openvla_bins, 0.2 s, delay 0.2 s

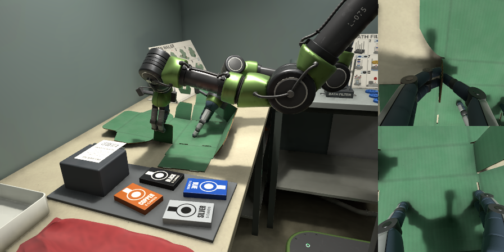R 43 -3 1017, -41 77 48, 27 -40 88, 126, tips 0 -74 146, 12 72 147, -12 73 146. L -93 4 901, -11 86 49, 28 -45 85, 0, tips 0 8 143, 12 -6 146, -12 -6 145. Base. Camera 393, -4 -93 -37

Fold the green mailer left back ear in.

128 128 128 128 128 128 231 128 128 128 128 128 128 128 128 127 142 128 124 132 117 153 0 128 128 129 128 128 128 128 128 127 128 128 128
